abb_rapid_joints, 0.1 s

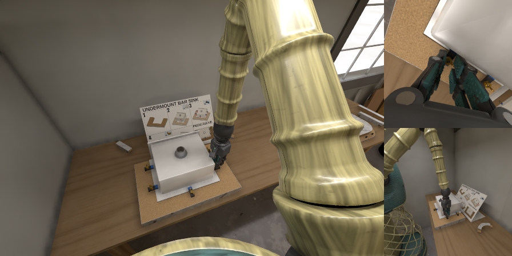R joints 134 4 -9 126 23 -9 40, 569 -315 937, 1 -1 -100, 95 32 0, 17. Torso joints 753. Base. Head -19 41. Camera 130 -28 1609, 71 -24 -66, -32 -95 0
MoveAbsJ [134.3,4.2,-9.2,125.7,22.7,-8.8,39.7], vmax, fine, tool0;
g_MoveTo 17.0;
Set_torso [752.6];
Set_base [0.0,0.0,0.0];
Set_head [-18.9,41.2];

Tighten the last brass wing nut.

MoveAbsJ [134.7,6.5,-8.1,125.8,8.2,-8.1,23.7], vmax, fine, tool0;
